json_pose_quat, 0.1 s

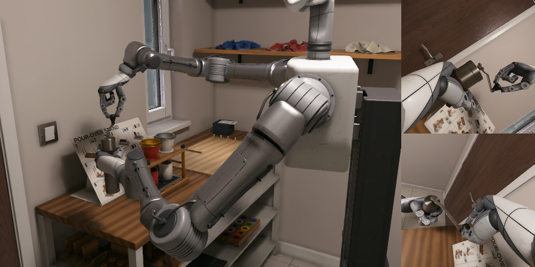R 747 -72 1260, -1 0 -100, 76 64 -1, 5, tips 16 37 133, 16 69 135, 7 48 67, -11 46 60. L 715 -2 1161, 33 -93 15, -93 -35 -10, 0, tips 18 -42 121, 22 -45 100, 6 -34 92, -9 -30 82. Base. Camera 35 1105 1564, 30 -91 -27, -95 -31 -1
{"right": {"position": [0.747, -0.072, 1.260], "rotation": [0.006, -0.422, -0.907, 0.003], "gripper": 0.005, "thumb": [0.016, 0.037, 0.133], "index": [0.016, 0.069, 0.135], "middle": [0.007, 0.048, 0.067], "ring": [-0.011, 0.046, 0.060]}, "left": {"position": [0.715, -0.002, 1.161], "rotation": [0.406, 0.512, -0.401, 0.642], "gripper": 0.000, "thumb": [0.018, -0.042, 0.121], "index": [0.022, -0.045, 0.100], "middle": [0.006, -0.034, 0.092], "ring": [-0.009, -0.030, 0.082]}, "base": [0.000, 0.000, 0.000]}

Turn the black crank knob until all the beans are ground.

{"right": {"position": [0.745, -0.072, 1.259], "rotation": [0.008, -0.422, -0.906, 0.006], "gripper": 0.000, "thumb": [0.020, 0.050, 0.128], "index": [0.020, 0.052, 0.130], "middle": [0.007, 0.048, 0.068], "ring": [-0.011, 0.046, 0.061]}, "left": {"position": [0.716, 0.000, 1.163], "rotation": [0.406, 0.511, -0.394, 0.647], "thumb": [0.028, -0.087, 0.097], "index": [0.020, -0.048, 0.057], "middle": [0.006, -0.044, 0.057], "ring": [-0.008, -0.045, 0.051]}}
